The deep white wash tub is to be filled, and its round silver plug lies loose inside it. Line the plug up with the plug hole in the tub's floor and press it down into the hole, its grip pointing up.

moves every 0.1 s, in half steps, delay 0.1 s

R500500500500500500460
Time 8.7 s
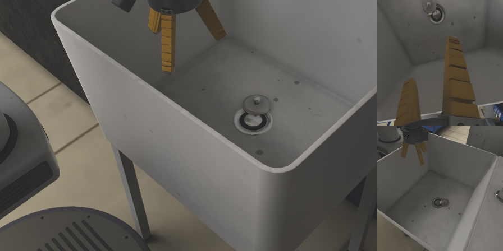C548 R486628410500600500570500428101e439525388

R508512506500500500460
R521530519500500500460
R533550532
R544562541501500499460
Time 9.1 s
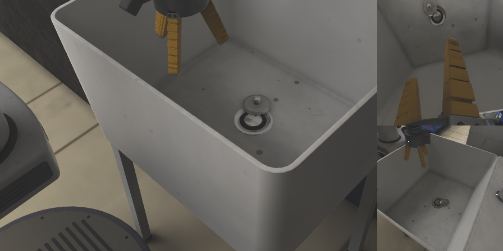C548 R489632413500600500570500428093e442527390

R550572546501500499460
R554578551501500499460
R556582552501500499465
R556584552
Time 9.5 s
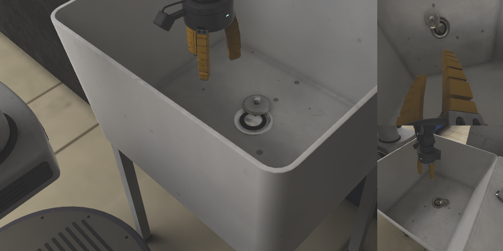C548 R499648423500600500570500428060e455540399

R557584551
R556584549
R553584549
R551584548
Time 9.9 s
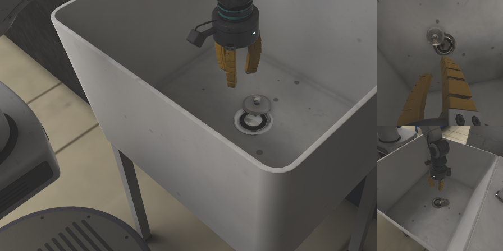C548 R511667434500600500570500428039e466560407

R547578543501500496500
R542572538
R529558527
R518546516
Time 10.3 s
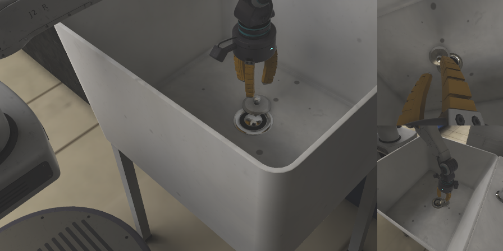C548 R521685443500600500570500428039e472589414

R510528507
R504514501
R500504500501500499500
R500500500
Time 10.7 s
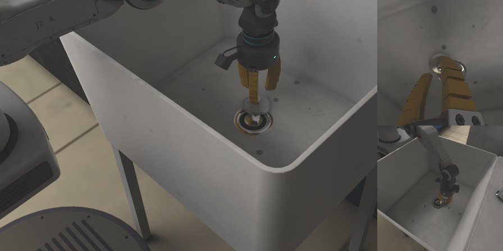C548 R522689444501600501570500428039e473594414

hold
hold
R501502499
R501512499
R500522500
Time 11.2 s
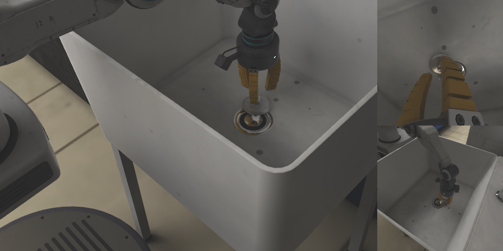C548 R522689444501600501570500428039e473595414

R500528500
R500530500500500500461
R501524499
R501516499
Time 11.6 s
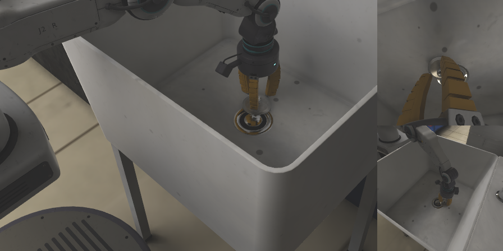C548 R522695445501600501570500428039e473600414

hold
hold
hold
hold
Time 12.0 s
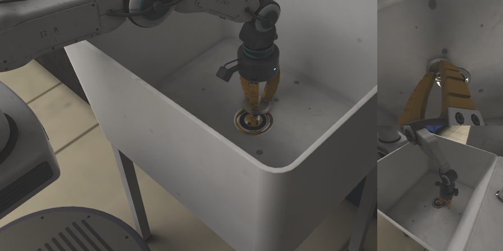C548 R522697444501600501570500428020e473602414

hold
hold
hold
R499480499
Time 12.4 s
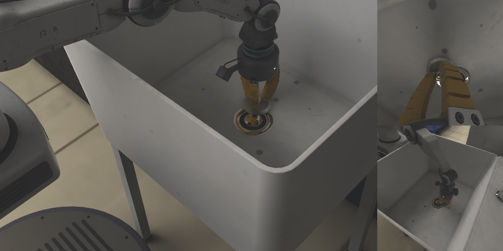C548 R522696444501600501570500428017e473602414

R499458493
R495444474
R487448454
R486468447
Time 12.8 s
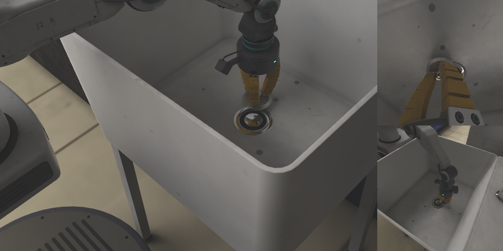C548 R522689442501600501570500428017e473592413

R485490450
R491504470
R499504490
hold
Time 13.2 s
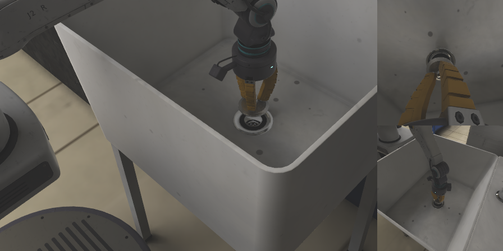C548 R519686433502600501570499428017e474581409

hold
hold
R499518499
R499536499
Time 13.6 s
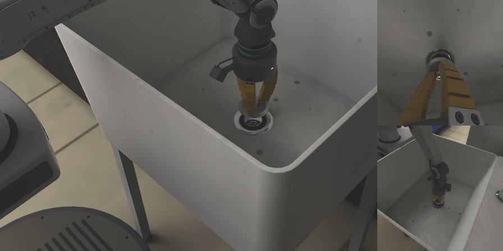C548 R519686433501600501570500428017e474583409

R500542497
R501536499
R500532500
R500526500
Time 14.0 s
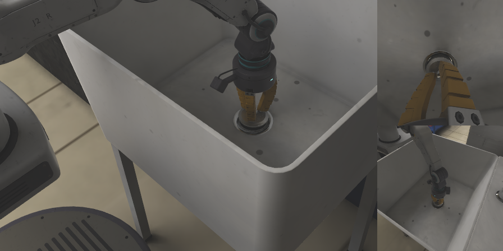C548 R519695432501600501570500428017e475590409

R500520500
R500522500
R500522500
hold
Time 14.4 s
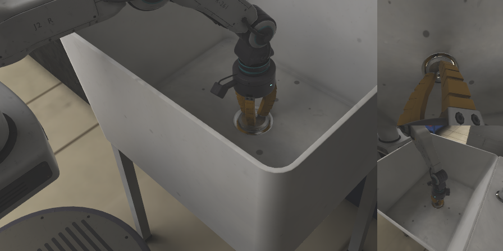C548 R519697433501600501570500428019e475592409

hold
R500508500
R500504500500500500525
R500502500
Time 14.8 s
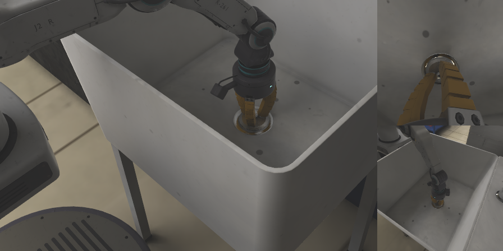C548 R519698433501600501570500428017e475592409

hold
hold
hold
hold
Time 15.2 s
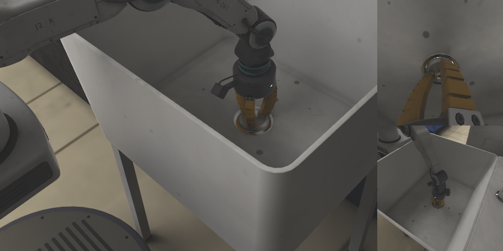C548 R520697433502600501570499428029e475592409

hold
hold
hold
hold
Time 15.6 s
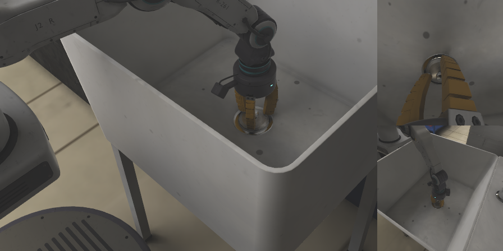C548 R520697433502600501570499428041e475592409

hold
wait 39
R497502497
R497488497
R497468497
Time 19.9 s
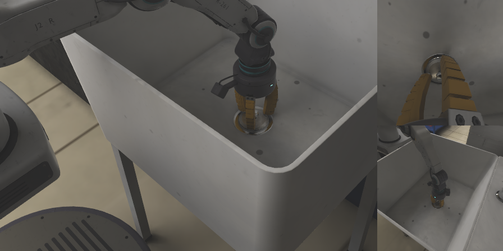C548 R520697433501600501570500428042e475592409

R500436500
R500414500
R500400500
R499396499
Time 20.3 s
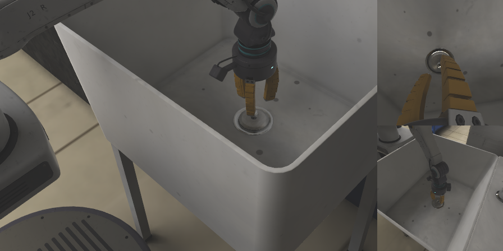C548 R520683433502600501570499428043e474581408

R499402499
R500416500
R500440500
R500460500
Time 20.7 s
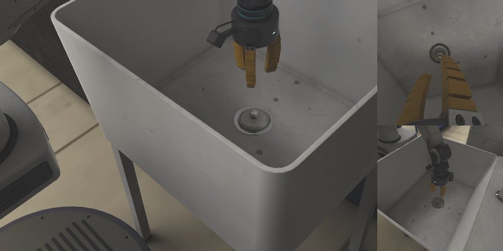C548 R519663433502600501570499428043e470566406

R499480499
hold
R501500499
hold
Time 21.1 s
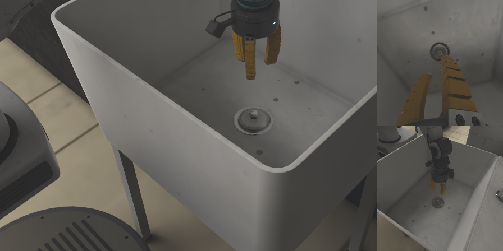C548 R519659433501600501570500428043e469563406

hold
hold
hold
hold
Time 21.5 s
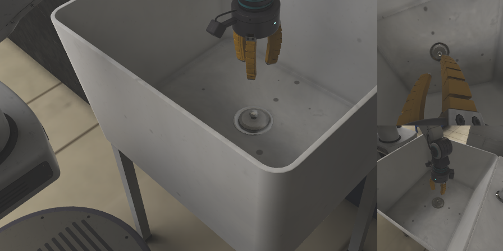C548 R519659432501600501570500428043e469563406

hold
hold
hold
hold
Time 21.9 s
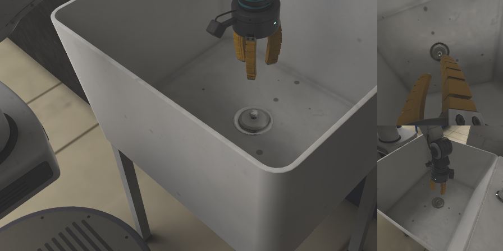C548 R519659432501600501570500428043e469563406

done
